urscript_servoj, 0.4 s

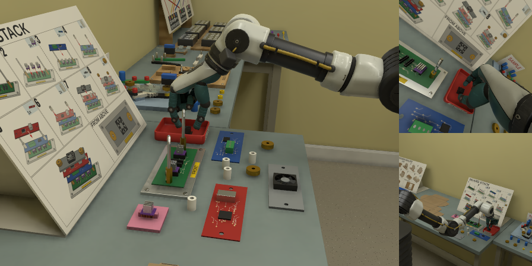R joints 44 25 63 22 -67 -3, 633 -457 35, 0 0 -100, 99 -15 0, 13, tips 15 27 124, 15 67 126, 7 43 65, -10 41 58, -22 40 54. Torso joints 290. Base. Camera 613 376 372, -1 -92 -40, -100 -1 3
servoj([0.7702, 0.4400, 1.1013, 0.3768, -1.1765, -0.0552])
rq_move(220)
set_thumb([0.015, 0.027, 0.124])
set_index([0.015, 0.067, 0.126])
set_middle([0.007, 0.043, 0.065])
set_ring([-0.010, 0.041, 0.058])
set_little([-0.022, 0.040, 0.054])
set_torso([0.290])
set_base([0.000, 0.000, 0.0000])

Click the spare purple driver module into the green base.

servoj([0.7621, 0.3844, 1.2594, 0.3017, -1.3099, 0.0214])
rq_move(219)
set_index([0.015, 0.068, 0.126])
set_middle([0.007, 0.043, 0.073])
set_ring([-0.010, 0.042, 0.065])
set_little([-0.021, 0.039, 0.058])
set_base([0.000, 0.000, 0.0004])
